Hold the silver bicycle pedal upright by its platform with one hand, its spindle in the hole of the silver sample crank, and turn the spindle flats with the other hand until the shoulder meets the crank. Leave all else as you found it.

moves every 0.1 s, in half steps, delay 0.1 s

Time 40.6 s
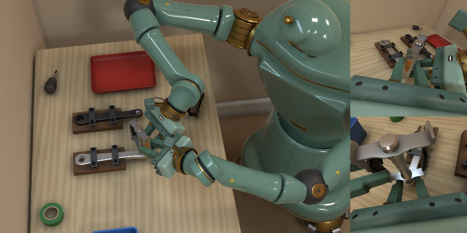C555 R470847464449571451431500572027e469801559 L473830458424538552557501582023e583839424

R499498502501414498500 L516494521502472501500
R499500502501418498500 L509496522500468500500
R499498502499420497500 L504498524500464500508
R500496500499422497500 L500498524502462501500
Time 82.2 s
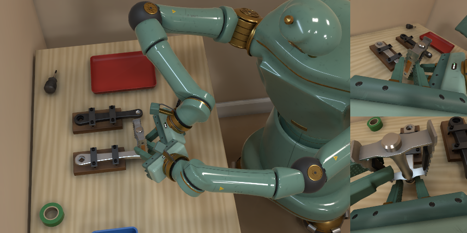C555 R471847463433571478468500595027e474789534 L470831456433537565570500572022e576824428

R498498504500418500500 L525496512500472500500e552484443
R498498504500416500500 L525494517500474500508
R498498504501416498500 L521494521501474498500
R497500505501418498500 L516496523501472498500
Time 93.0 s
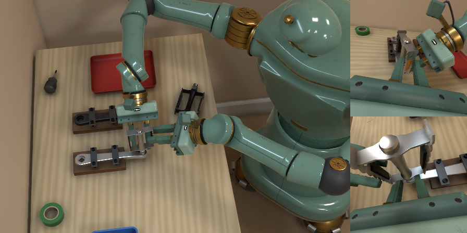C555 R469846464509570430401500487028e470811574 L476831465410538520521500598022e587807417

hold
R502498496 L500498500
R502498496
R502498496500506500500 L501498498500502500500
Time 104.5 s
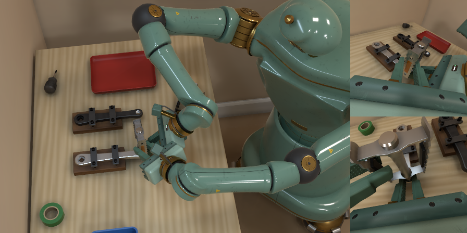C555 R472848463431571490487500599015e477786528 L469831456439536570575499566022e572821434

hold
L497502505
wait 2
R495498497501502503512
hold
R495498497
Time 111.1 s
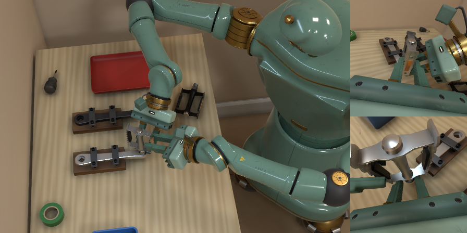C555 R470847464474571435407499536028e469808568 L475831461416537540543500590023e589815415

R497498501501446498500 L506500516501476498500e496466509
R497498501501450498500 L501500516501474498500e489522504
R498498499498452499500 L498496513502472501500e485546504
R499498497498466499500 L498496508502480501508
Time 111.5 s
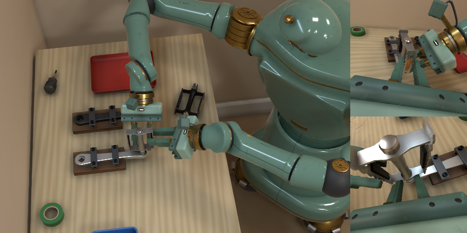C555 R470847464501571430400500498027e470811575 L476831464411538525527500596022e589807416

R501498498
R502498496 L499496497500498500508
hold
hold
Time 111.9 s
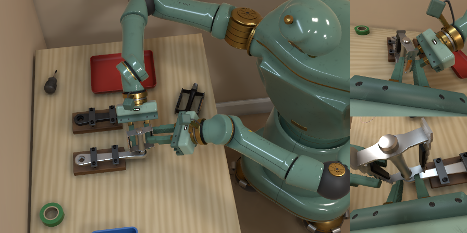C555 R469847464509571430401500488027e470812575 L476831465410538520521500598021e587811417

hold
R502498496499500502482
hold
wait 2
R503498495500508500500 L500498496502504501500
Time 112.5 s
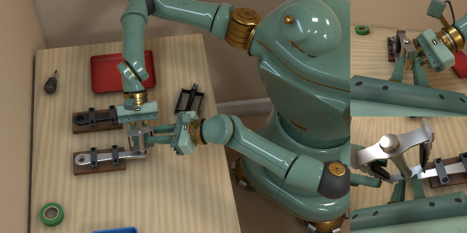C555 R469847464508571430401500488016e470812575 L476831465410538520521500598021e587810417

R503498495500526500500 L502500492500514500500
R503500495499540502500 L503502488500522500500
R503500493497546501500 L502502486500524500500
R503500493497546501500 L501500485500522500500e507480499
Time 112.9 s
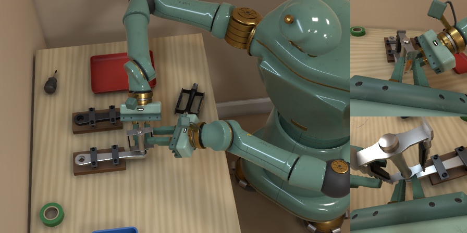C555 R470847465494571430400500509016e470811575 L476831464412538531533500594022e589804416

R502500492499548502500 L498498481500520500500
R502500492500558500500e490472451 L492498479500524500500
R502500492499572502500 L487498476502526501500
R502498490496580503500 L482500478502528501508
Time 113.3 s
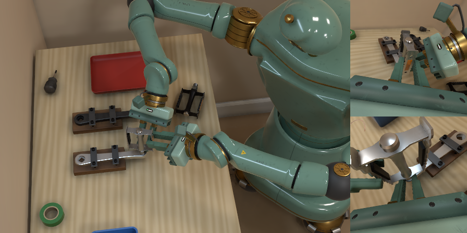C555 R470847465471571436409500541016e469808570 L476831461418538543547500588023e589812415

R501498489496582503500 L479502483502528501500
R499498488496580503500e514434369 L477502489502528501500
R498498490496580505500e529430370 L477504493503528499500
R497498492496568505500e536442391 L477504498501524498500
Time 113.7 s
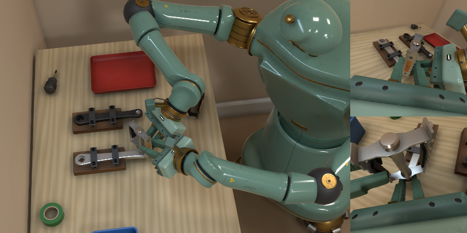C555 R471848464438572469455499589015e472792539 L472831456430537561566500575023e579824425

R496498494496552505500 L483504503500520500500
R496498494496532503500 L490502506500512500508
R495498496 L497502505
hold
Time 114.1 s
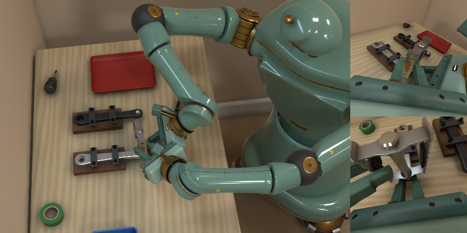C555 R472848463430571490487500599015e476786528 L469831456439537570575499566022e572821434

hold
hold
hold
R495498497501502503512
hold
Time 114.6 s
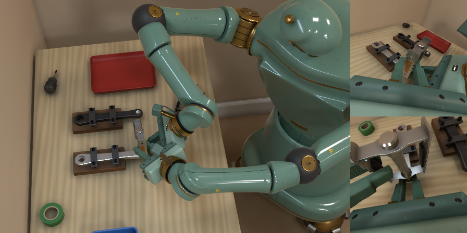C555 R472848463430571490487500599019e476787528 L469831456439537570575500566022e572821433

hold
hold
R498496499502496501500 L500500504498496499500
R497496501503478499500 L505498504498490499508
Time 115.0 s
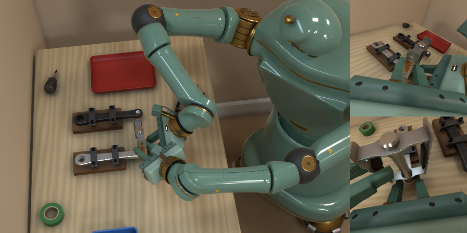C555 R471848463430570489486501599027e476787528 L469831456439537570575499566021e572821434

R499498502503456499500 L513498506498482499500
R501498503501436498500 L521496508500476500500
R501498503500424500500 L526496510500474500500
R498498504500418500500 L526494515500474500500e549476448
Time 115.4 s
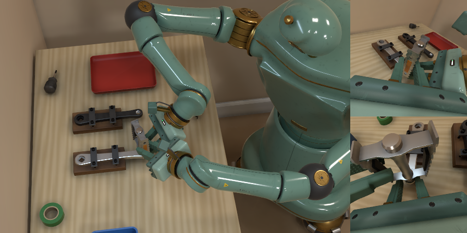C555 R471848463441571461445500584027e469798547 L472831457427538557562501578023e583824421

R498498504502416501500 L524494518502474501508
R500498504503416499500 L521494521502472501500
R499498502501424498500 L514498522501474498500
R499496502498440499500 L507498517501478498500
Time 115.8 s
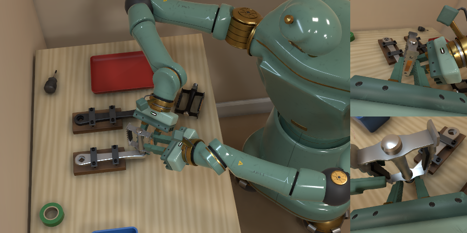C555 R470848464473572436408500539027e469809569 L475831460417538541545500589023e589810415

R500496500498454499500 L505500513501480498500e502414519
R498496499498460499500 L505502513501482498500e498456514
R498498499498460499500 L504502515501482498500e495510502
R498498499500458500500 L502500514502478501500e492544494
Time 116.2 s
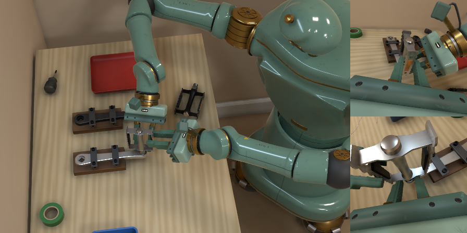C555 R470847464492571430401500512027e470811574 L476831463413538531534500594023e589799418

R499498497500458500500 L498498513502476501500
R499498497498472499500 L497496507502482501500
R500498496 L499496502502492501508
hold
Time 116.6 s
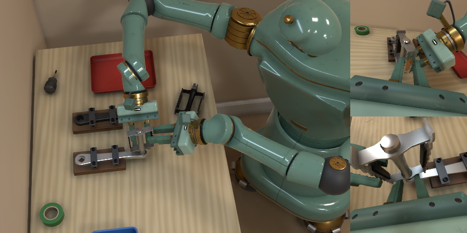C555 R469847464509570430401500487027e470812575 L476831465409538519521500598022e587807417

hold
hold
L501498498
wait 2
R501498494500500500485
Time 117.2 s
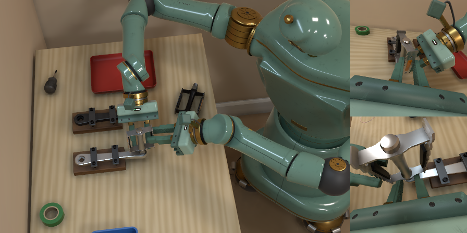C555 R469847464508571430401500488027e470812575 L476831465409538520521500598022e587807417

R502498492500504500500 L501498498500502500500
R502500492500520500500 L501500494500512500500
R502502492500536500500 L503502493500522500500
R502502492499546502500e498488495 L502504490500524500500
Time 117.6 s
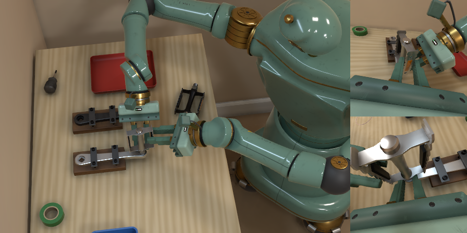C555 R470847464502571430400500497019e470812575 L476831464411537525527500596022e588806417

R502502492497546501490e496484485 L496502489501520503500e496388547
R500502491498546499500 L498502486500520500500e485374577
R500502491498550499500 L497502483498522495500e481410577
R500502491500564500500 L493502477500524496500
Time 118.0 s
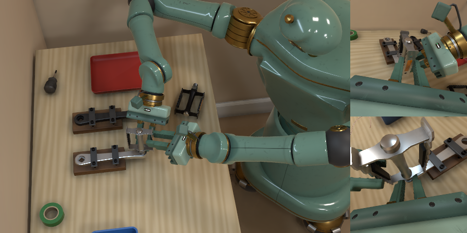C555 R470847464475571434406500535018e469809571 L476830461417536542545500589023e587783428

R500500491499578502500 L489502477499526497500
R498500490496582503500 L481502480500526500508e467530518
R498500490496580503500e506442376 L476504486500526500500e464552510
R496500489496580503500e522432371 L473504492500528500500e461568512
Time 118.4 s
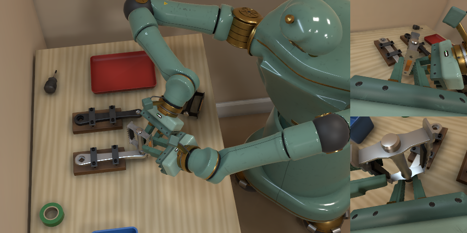C555 R471848464446571455436500577019e468802556 L474830458426537557561500579023e582784433

R495498491496576503500 L473506496500526500500e457576521
R494498495496562503500 L478506500501522498500e460578528
R494498495496542503500 L486504502501514498508
R495498496496520503500 L494502504500506500500
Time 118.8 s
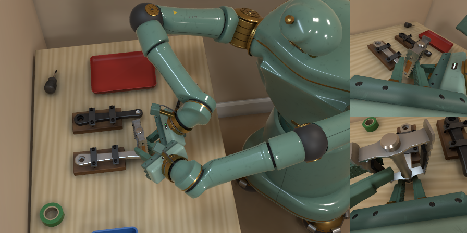C555 R471848463431571487482499598019e475788532 L469831456438537569574499567022e573799437

R495498497
R495498497501504503500 L496502505499498502508
hold
hold
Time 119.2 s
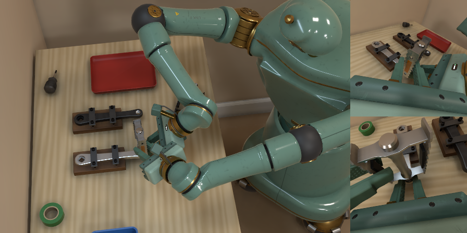C555 R471848463430571490486501599018e476787529 L469831456440537570576500565022e571803438

hold
R496498498501502503510
R498498499502500501509 L496502505500496500500
R500498500502484501500 L499504502500490500500
R502496501502462501500 L509502504498484499500
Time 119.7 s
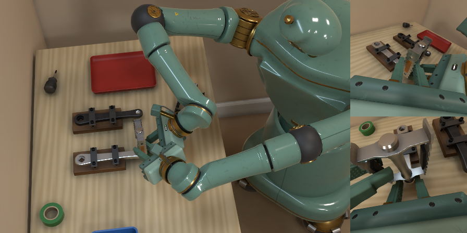C555 R471848463431571486482501598027e475788531 L469831456438537569574500567021e572802437

R503498504503440499500 L519500507498478499508e548440454
R500498504503428499500 L524496509500474500500e554450448
R498498504502420501500 L526494515502472501500
R498498504500416500500 L525492517503472499508
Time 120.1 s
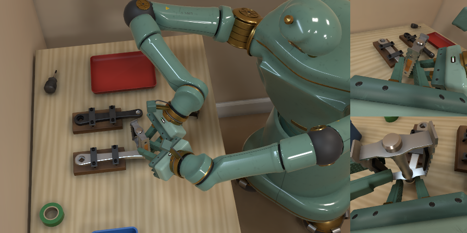C555 R471848463445571456437500577027e468800551 L473832457425537555559501580023e583791428

R497500505501416498500 L521492521503474499500
R497500505501416498500 L517492524502472501500
R499498502501418498500 L510494525500468500508
R499496502499422497500 L506496525500466500500
